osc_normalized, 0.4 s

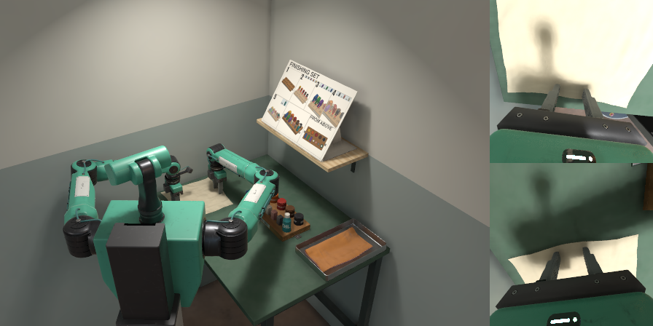R 743 -142 17, 0 0 -100, -86 -51 0, 46. L 629 49 19, 1 0 -100, -86 -51 0, 46. Base. Camera -1059 -337 1321, 84 3 -54, 3 -100 -1

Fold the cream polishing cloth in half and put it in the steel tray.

[0.002, -0.001, -0.009, 0.000, 0.000, 0.000, 0.17, 0.000, -0.001, -0.013, 0.000, 0.000, 0.000, 0.17, 0.000, 0.000, 0.000]
